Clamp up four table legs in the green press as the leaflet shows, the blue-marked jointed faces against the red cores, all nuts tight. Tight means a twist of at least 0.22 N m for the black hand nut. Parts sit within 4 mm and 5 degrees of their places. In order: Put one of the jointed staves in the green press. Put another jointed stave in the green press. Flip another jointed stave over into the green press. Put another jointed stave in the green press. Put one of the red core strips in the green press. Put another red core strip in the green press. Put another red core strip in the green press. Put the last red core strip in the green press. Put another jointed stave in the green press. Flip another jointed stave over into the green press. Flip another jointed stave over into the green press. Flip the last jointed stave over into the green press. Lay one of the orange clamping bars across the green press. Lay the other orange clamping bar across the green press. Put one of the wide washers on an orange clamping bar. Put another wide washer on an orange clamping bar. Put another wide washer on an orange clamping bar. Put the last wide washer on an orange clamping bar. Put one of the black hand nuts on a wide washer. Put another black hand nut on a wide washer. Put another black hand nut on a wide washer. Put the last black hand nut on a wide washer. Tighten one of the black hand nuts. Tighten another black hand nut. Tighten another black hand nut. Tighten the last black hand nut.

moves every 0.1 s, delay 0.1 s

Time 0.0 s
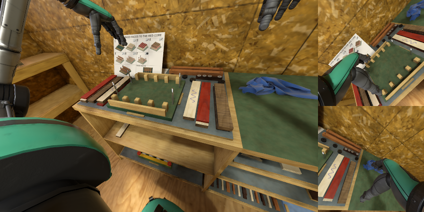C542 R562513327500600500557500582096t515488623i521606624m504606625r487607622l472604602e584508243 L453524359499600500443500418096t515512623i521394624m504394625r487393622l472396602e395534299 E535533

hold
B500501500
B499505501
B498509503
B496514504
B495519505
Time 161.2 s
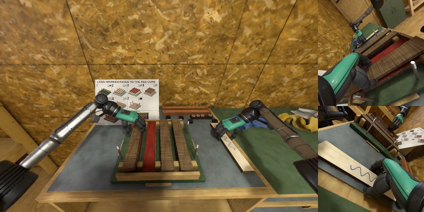C532 R593619353496600501400496497056t515511624i521582626m504582625r488583622l472585609e599569277 L471603346521598497402521501042t515481624i520425625m504425626r487425621l472429610e406577276 E500526

R500500500 L502503500502500513500
L504504498502499513500
L503503497501499509500
L502503497499500505500
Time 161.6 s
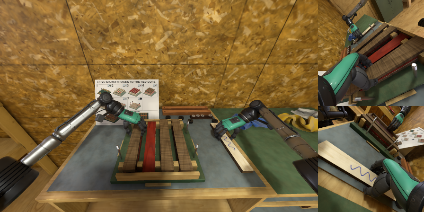C532 R593619353496600501400496497056t515511624i521582626m504582625r488583622l472585609e598569278 L471605346507600499400507501042t515481624i520425625m504425626r487424621l472429610e407575278 E500526

L501503499498500502500
L501503500498500500500
L500501500498500500500
hold
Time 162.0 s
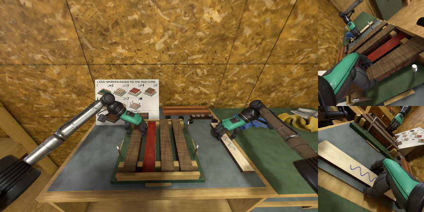C532 R593619353496600501400496497056t515511624i521582626m504582625r488583622l472585609e598569278 L471606346504600497400504501042t515481624i520425625m504425626r487424621l472429610e408575278 E500526

Rt499500500
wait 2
Rt500505500i500495500m500495500r499495500l500495500 Lt500477494i500513498m500507498r500503500
Lt499500500i500501500m500501500r500501500
Ri500495500m500495500r500495500l500495500 Lt500501500i500499500m500499500r500499500l500499500
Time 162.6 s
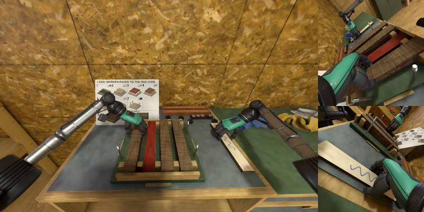C532 R593619353496600501400496497052t515513625i521580626m504580625r487580622l472582609e598569278 L471606346504600497400504501043t515482624i520424626m504424626r487424622l472429610e408575279 E500526

Rt500504500i500494500m500495500r500495500l500495500 L500500500t500501500i500498500m500498500r500498500l500498500
Rt500504500i500494500m500500499r500495500l500495500 Lt500501500i500498500m500498500r500497500l500497500
Rt500501500i500499500m500499500r500494500l500495500 Lt500501500i500498500m500498500r500497500l500496500
Rt501517497i500492498m500496499r500498499 Lt500508500i500493500m500493500r500493500l501491500
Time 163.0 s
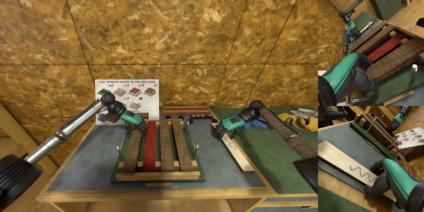C532 R593619353496600501400496497046t515515625i521575626m504576625r487575622l472575609e598569278 L471606346504600496400504501048t515484624i520422626m504422626r487422622l472427610e408575279 E500526

Rt502534491i499484496m500491498r500496499l500498500 Lt500505500i500494500m500495500r500495500l501491500
Rt504544484i499478494m500489497r501494499 Li500498500m500499500r500499500l500493500
Rt504542485r501494499 L500499500t500499500i500502500
R500494500t504543484i500475493m501486496r501493499l500497500 L500494500
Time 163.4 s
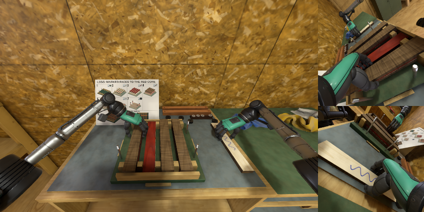C532 R593619353496600501400496497042t515518624i521575625m504575625r487575622l472573609e598569278 L471606346504600496400504501058t515490624i520417626m504418626r487417622l473417610e408575279 E500526

R501484499 L499484499
R501469499 L500471498500500498500t500499500
R501455499 L500458496500500494500
R497445499500500502500e508483501 L501454494500500490500
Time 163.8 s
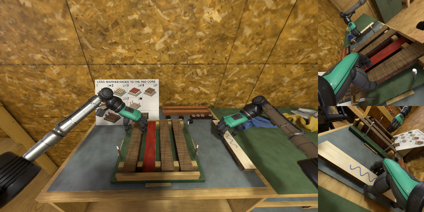C532 R593611353496600501400496497041t516518624i522575625m504575625r488574622l472570609e600568277 L471598345506600496400506501055t515488624i520418626m504418626r487418622l472416610e407573279 E500526

R491443498499500504500e506483502 L501457492500500485500
R482447496499500509500e504489501 L502466491500500482500e490503492
R473453495499500514500 L503473491500499480500
R466461494499500517500 L503478491500499480500
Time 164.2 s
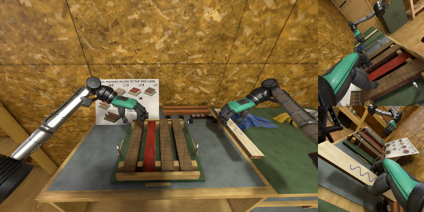C532 R588589352487599501401487497041t516518624i522575625m504575625r488574622l472570609e602562277 L473581342527596497404527501055t515488624i520418626m504418626r487418622l472416610e405572278 E500526

R462469493499500519500 L503481491500500480500
R461475493500500520500 L504482491500500480500
R461478493500500521500 L504482491500500480500
R461479493499500521500 L504482490500500480500
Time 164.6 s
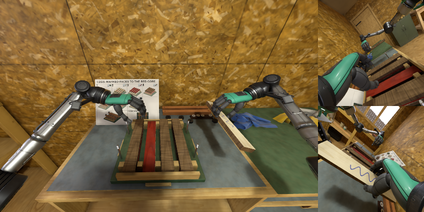C532 R572576349461592501408461497041t516518624i522574625m504575625r488574622l472570609e602566276 L475573339552585498415553500055t515488624i520418626m504418626r487418622l472416610e402577273 E500526

R460480492499500521500 L504482490500500481500
R460480492499500521500 L504482490499500481500
R460480492499499520500e490521495 L504483491499499480500
R460479493499499520500e489519496 L504483491500499480500
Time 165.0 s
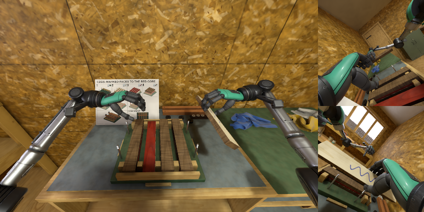C532 R552566346434575500425434497041t516518624i522574625m504574625r488574622l472570609e598576273 L478564335576565498435576499055t515488624i520418626m504418626r487418622l472416610e404586267 E500526

R460479493499500521500 L505483491500500480500
R460480493499500521500 L505482490500500481500e510517489
R460480492500500521500 L505483490500500481500e512518489
R459480492500500521500 L505483490501500480500e515519489
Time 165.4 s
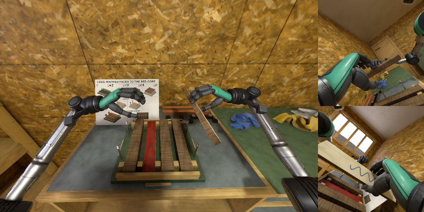C532 R537559344417556499444417497041t516518624i522574625m504574625r488574622l472570609e593583272 L480557331589545499455589499055t515488624i520418626m504418626r487418622l472416610e407592263 E500526

R459480493499500520500 L505484491500500480500
R459480493499500520500 L505483491500500480500
R459480493500500521500 L506483491500500481500
R459481492500500521500 L506483491500499481500
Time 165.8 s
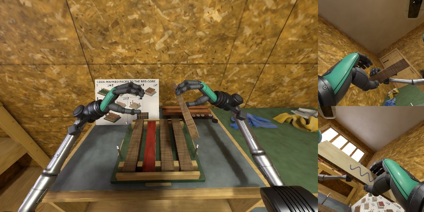C532 R520549341405530499470405498041t516518624i522574625m504574625r488574622l472570609e583592271 L483549328598518500482598499055t515488624i520418626m504418626r487418622l472416610e414599259 E500526

R460480492499500520500t502543483 L506484491500499481500
R465482493499500517500 L505487492500500484500
R474487495500500513500 L503490494500500489500
R484493498500500508500 L502494497500500494500
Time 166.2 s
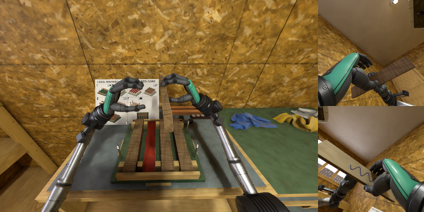C532 R504541338400503499497400498041t516518624i522574625m504574625r488574622l472570609e564600269 L485541325600494501507600499055t515488624i520418626m504418626r487418622l472416610e426607255 E500526

R493497499
hold
hold
hold
hold
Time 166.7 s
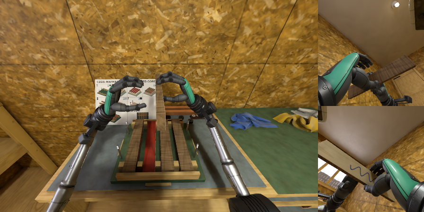C532 R502540338400500499500400498041t516518624i522574625m504574625r488574622l472570609e562601269 L485541324600491501509600499055t515488624i520418626m504418626r487418622l472416610e427607255 E500526

L506501499501499500500
L514502498501498500500
L522501498501497500500e508503498
L525500498e509502500
L523499499e509501502
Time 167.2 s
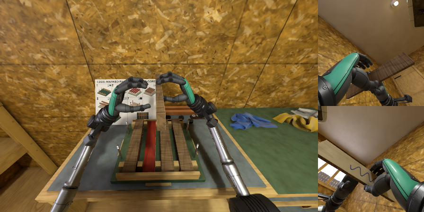C532 R502540338400500499500400498041t516518624i522574625m504574625r488574622l472570609e562601269 L490541324600491503509600500055t515488624i520418626m504418626r487418622l472416610e430608254 E500526

L517499500e508500502
L509499500e504500501
Le502500500
hold
